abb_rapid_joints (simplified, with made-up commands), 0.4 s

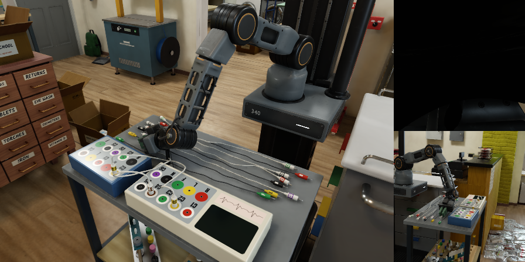R joints 16 62 92 -88 60 -30, 507 -294 866, -5 -89 -46, 100 -5 0, 11. Torso joints 558. Base. Camera 1004 283 1372, -69 -50 -53, -59 81 1
MoveAbsJ [15.7,61.7,92.2,-88.1,59.9,-29.6], v10, fine, tool0;
g_MoveTo 11.3;
Set_torso [557.7];
Set_base [0.0,0.0,0.0];

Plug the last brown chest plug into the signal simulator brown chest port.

MoveAbsJ [18.4,52.3,97.8,-81.8,51.3,-37.7], v100, fine, tool0;
g_MoveTo 7.3;
